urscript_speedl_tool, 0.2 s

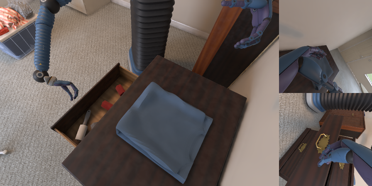R -462 890 500, 40 64 -65, 84 3 55, 5, tips 15 31 144, 23 52 142, 6 52 142, -11 52 138. L 298 271 427, -93 13 -33, -36 -41 84, 116, tips 15 27 139, 23 -111 142, 6 -111 142, -11 -112 137. Camera 1007, 1 85 52, 100 -1 0

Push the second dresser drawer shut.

speedl(in_tool([0.004, 0.049, 0.119, -0.15, -0.12, 0.02]), a=5) # right
rq_move(255) # right
set_thumb([0.000, 0.020, -0.002]) # right
set_index([0.000, -0.016, 0.000]) # right
set_middle([0.000, -0.016, 0.000]) # right
set_ring([0.000, -0.016, 0.000]) # right
speedl(in_tool([0.000, -0.001, 0.002, 0.00, 0.00, 0.00]), a=5) # left
rq_move(0) # left
set_thumb([0.000, 0.000, 0.000]) # left
set_index([0.000, 0.000, 0.000]) # left
set_middle([0.000, 0.000, 0.000]) # left
set_ring([0.000, 0.000, 0.000]) # left
